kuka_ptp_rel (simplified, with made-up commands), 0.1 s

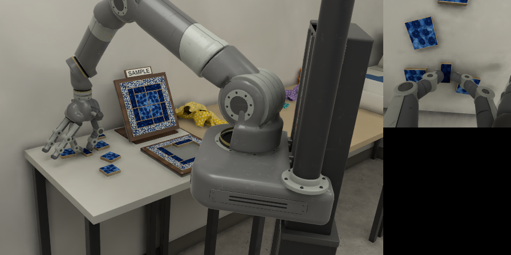R joints 23 57 -14 79 3 53 -110, 606 -346 831, 0 0 -100, 60 80 0, 13, tips 0 -19 176, 30 125 157, 0 17 178, -30 125 157. Torso joints 794. Base. Camera 53 917 1482, 14 -91 -39, -98 -17 6

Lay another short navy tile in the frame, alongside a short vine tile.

GRIP(12.0)
SET_thumb({thumb_x 0.0, thumb_y 2.5, thumb_z 0.0})
SET_middle({middle_x 0.0, middle_y -1.6, middle_z 0.3})
